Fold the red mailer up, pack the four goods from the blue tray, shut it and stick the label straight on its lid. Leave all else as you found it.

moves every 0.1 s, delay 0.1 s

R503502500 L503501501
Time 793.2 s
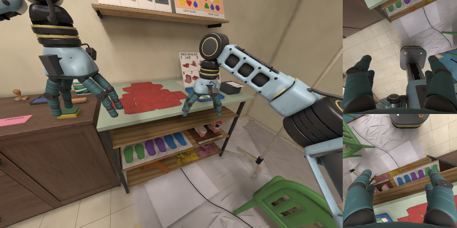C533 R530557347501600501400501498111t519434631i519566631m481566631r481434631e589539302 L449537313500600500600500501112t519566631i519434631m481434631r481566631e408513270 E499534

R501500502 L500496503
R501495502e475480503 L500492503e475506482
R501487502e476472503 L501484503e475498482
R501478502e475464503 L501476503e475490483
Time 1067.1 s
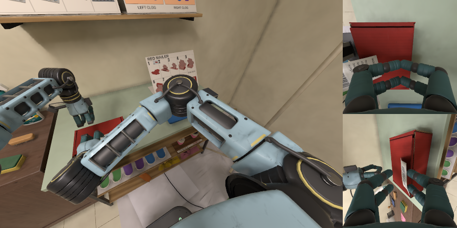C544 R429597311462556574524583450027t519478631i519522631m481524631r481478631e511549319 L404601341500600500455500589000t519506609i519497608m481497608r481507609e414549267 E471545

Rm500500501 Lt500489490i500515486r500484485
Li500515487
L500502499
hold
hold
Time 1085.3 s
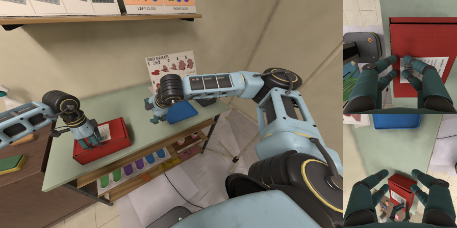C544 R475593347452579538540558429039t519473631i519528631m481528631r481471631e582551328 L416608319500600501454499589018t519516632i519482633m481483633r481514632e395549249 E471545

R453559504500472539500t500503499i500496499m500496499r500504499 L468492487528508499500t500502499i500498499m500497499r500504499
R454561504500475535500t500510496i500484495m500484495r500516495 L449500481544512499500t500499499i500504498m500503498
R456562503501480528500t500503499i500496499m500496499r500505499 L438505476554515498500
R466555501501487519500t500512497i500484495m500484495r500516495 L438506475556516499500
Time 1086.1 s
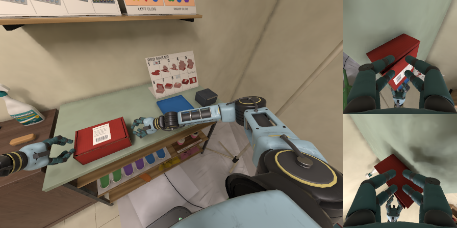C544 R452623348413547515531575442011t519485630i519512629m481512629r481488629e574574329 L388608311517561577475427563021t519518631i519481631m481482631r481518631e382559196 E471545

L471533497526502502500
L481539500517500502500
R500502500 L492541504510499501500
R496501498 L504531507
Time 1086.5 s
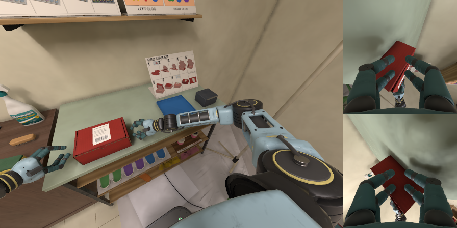C544 R452624348413547516531575442019t519482631i519518631m481518631r481482631e573575329 L381619311519542589478414546021t519518631i519481631m481482631r481518631e384567194 E471545

R491501496e484500505 L513519508
R488501494 L516508508
R488501494 L515503507
R491500495 L512501506
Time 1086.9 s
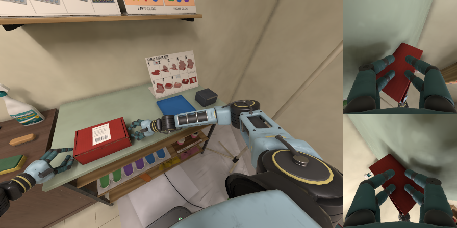C544 R448624347413547515531575441019t519482631i519518631m481518631r481482631e571577329 L385623313518541589477413544021t519518631i519481631m481482631r481518631e384570196 E471545

hold
hold
hold
R497498499497499499500 L506497504497500498500
R496495500494499498500 L506494506494500497500
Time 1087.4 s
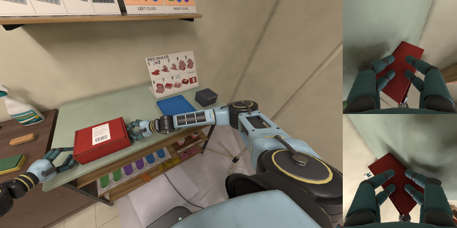C544 R448624347413548516531575441019t519482631i519518631m481518631r481482631e570577329 L385623314518541589477413544021t519518631i519481631m481482631r481518631e384570197 E471545

R494490502489499495500 L505488509489501494500
R493487505485499492500 L503484511485501492500r500499500
R492485510483500491500m500500501 L501483513483501491500
R491484512484501491500 L501483513482500491500m500501500
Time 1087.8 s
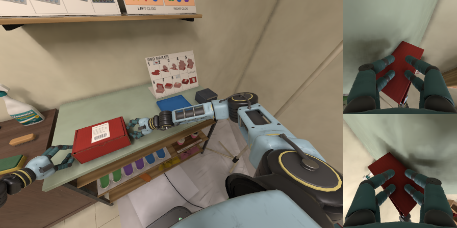C544 R447622348416554509535566433020t519482631i519518631m481518630r481482630e565562333 L384620315521549584473420553021t519518631i519481631m481481631r481517631e382562201 E471545

R491483513483501491500 L500484514481499491500
R490483514481500490500m500501501 L499484516480499490500r500501500
R490483515478499490500 L498483518478499490500
R488483515477499489500 L496483520477500489500
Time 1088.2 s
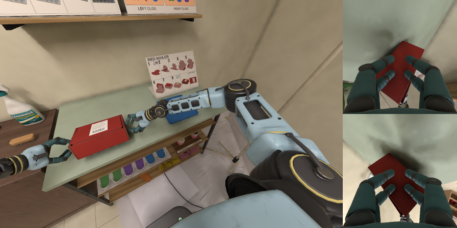C544 R445617352423563500540549422020t519482631i519518631m481517631r481482631e560561334 L383615319527562574465435568021t519518631i519481631m481481631r481518631e381557210 E471545

R487484516476499489500m500501501 L495484520476500489500m500501500
R487485517476500489500r500499501 L494485521476500488500
R487487517477500490500m500501501 L495486521477500488500m500501500
R488489516479501491500m500501501 L496488521479500489500
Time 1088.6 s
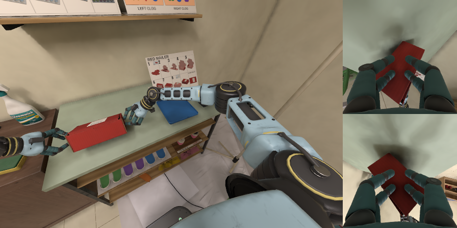C544 R442612357431571482546522414020t519482631i519518631m481518631r481482631e549562334 L380611324535575556458459581021t519518631i519481631m481482631r481518631e383553225 E471545

R489491514481500492500 L497490519481500491500
R490493511485501493500 L499493515485500493500
R493495506489500495500 L502494511489500495500r500499501
R495497502493501497500
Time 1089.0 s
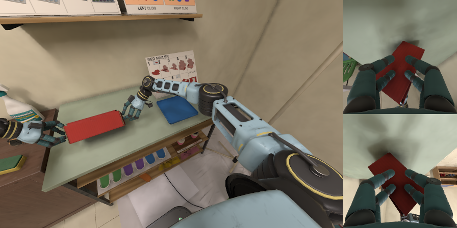C544 R440610362438572468547501412020t519482631i519518631m481518631r481482631e534562331 L377609329543581541455480587021t519518631i519481631m481483631r481519631e390554240 E471545

L507498502497500498500
hold
Rr500498500
Rm500502501
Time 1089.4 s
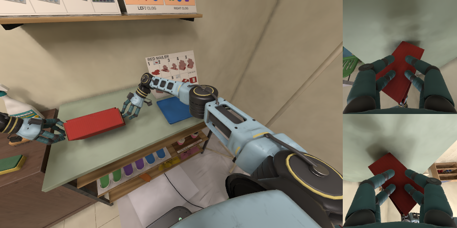C544 R439609363440572465546496411020t519482631i519518631m481518631r481482632e530563330 L376608330544581538454484587021t519518631i519481631m481483631r481519631e391554243 E471545

Lm500499501
hold
Lr500498500
Rr500499500 Lm500498501
hold
R498500495501500501500 L507500499501501501500
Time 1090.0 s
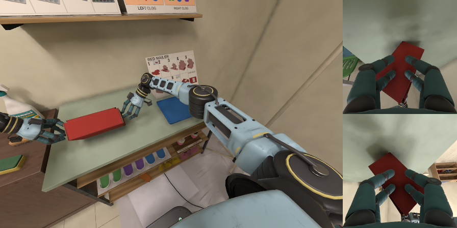C544 R439609363440572465546496412020t519482631i519518631m481518631r481482631e530563330 L376608330544581538454484587021t519518631i519481631m481483631r481519632e391554243 E471545

R499501493504500502500 L508501497504501502500m500498501r500497499
R502503488508500505500m500501500 L510503493508501504500m500497501
R504505483513501507500 L513505487513501507500
R507507479517501509500e541486509 L516507483517501509500
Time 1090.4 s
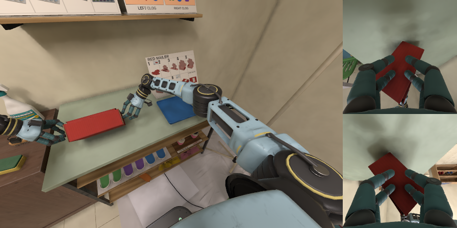C544 R440610361437572470547504412020t519482631i519518631m481519631r481482631e538562332 L377609329542580543455477586021t519518631i519481631m481482631r481518631e388553236 E471545

R509509477520500511500 L517509480520500510500
R509511476521500512500 L517511479521500511500
R509513476522500513500m500500501 L517513479522500511500r500499500
R508515477522500513500 L517515480523501512500
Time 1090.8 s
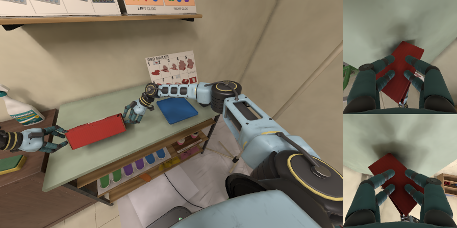C544 R443613356429570487544529415020t519482631i519518631m481518630r481481631e554561334 L380612323532573560459453579021t519518631i519481631m481481631r481517631e382554219 E471545

R508516479522500513500r500501500 L517517481523501511500
R507517481521500512500m500501502r500501500 L516517483522501511500r500501500
R505516486519500511500 L514516486520500510500m500499500
R504515484515498510500e491480501 L513515489517500509500m500501500e501511476
